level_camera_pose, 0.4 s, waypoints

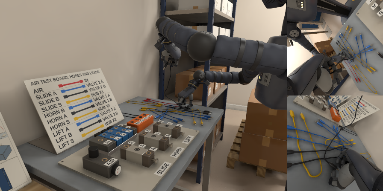R 258 412 1249, 0 100 0, -90 0 -43, 14, tips 18 26 107, 17 67 108, 7 43 75, -10 40 66, -21 39 60. L 120 120 1094, -29 65 70, -89 -45 5, 0, tips 18 -35 107, 19 -55 109, 6 -45 62, -11 -42 56, -22 -42 51. Base. Camera 1251, 0 25 97, 100 0 0
R565603562500600500410500457014t500500500i500500500m500500500r500500500l500500500 L530530524471565570411455505000t500500500i500500500m500500500r500500500l500500500 B500500500

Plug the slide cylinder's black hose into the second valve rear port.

R565604562500600500410500457011t500503500i500496501 Lt503478486i504521485
